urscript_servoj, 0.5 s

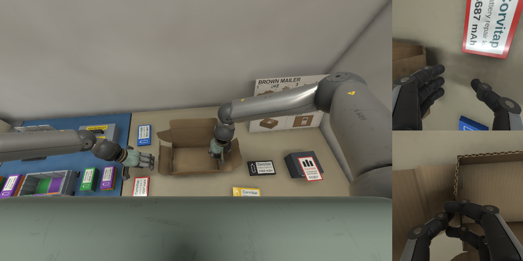R joints 76 22 -118 98 -60 -18 71, 418 -111 63, 0 -3 -100, -6 100 -3, 15, tips 0 -14 145, 23 -10 129, 0 18 147, -23 -14 129. L joints 64 63 -116 106 -29 -3 35, 364 246 48, 3 -42 -91, -5 91 -42, 45, tips 0 32 145, 23 -30 146, 0 -30 146, -23 -30 146. Torso joints 903. Base. Head 0 60. Camera 120 2 813, 50 0 -87, 0 -100 0
servoj([1.3225, 0.3911, -2.0644, 1.7113, -1.0407, -0.3110, 1.2351]) # right
rq_move(225) # right
set_thumb([0.000, -0.014, 0.145]) # right
set_index([0.023, -0.010, 0.129]) # right
set_middle([0.000, 0.018, 0.147]) # right
set_ring([-0.023, -0.014, 0.129]) # right
servoj([1.1222, 1.1064, -2.0246, 1.8511, -0.4990, -0.0574, 0.6093]) # left
rq_move(164) # left
set_thumb([0.000, 0.032, 0.145]) # left
set_index([0.023, -0.030, 0.146]) # left
set_middle([0.000, -0.030, 0.146]) # left
set_ring([-0.023, -0.030, 0.146]) # left
set_torso([0.903])
set_base([0.000, 0.000, 0.0000])
set_head([0.0011, 1.0463])

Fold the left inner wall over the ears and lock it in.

servoj([1.3029, 0.3802, -2.0742, 1.6879, -1.0294, -0.3085, 1.2247]) # right
rq_move(224) # right
set_index([0.023, -0.002, 0.136]) # right
set_middle([0.000, 0.019, 0.147]) # right
set_ring([-0.023, -0.004, 0.136]) # right
servoj([1.0788, 1.0902, -2.0214, 1.8331, -0.3732, 0.0683, 0.5950]) # left
rq_move(163) # left
set_thumb([0.000, 0.032, 0.144]) # left
set_index([0.023, -0.031, 0.146]) # left
set_middle([0.000, -0.031, 0.146]) # left
set_base([0.000, 0.000, 0.0003])
